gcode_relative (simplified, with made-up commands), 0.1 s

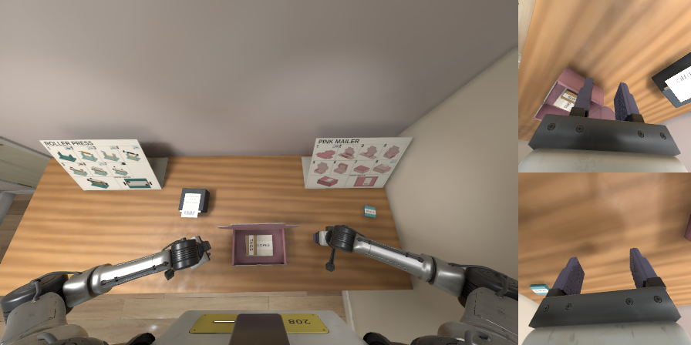R 218 -288 97, 0 1 -100, 9 100 1, 74. L 177 221 162, 0 0 -100, 86 51 0, 36. Base. Head 0 69. Camera 216 0 908, 36 0 -93, 0 -100 0

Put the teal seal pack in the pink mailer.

T1 G91 G1 X10.7 Y-22.9 Z-2.4 A0.0 B0.0 C-0.4 S74.0
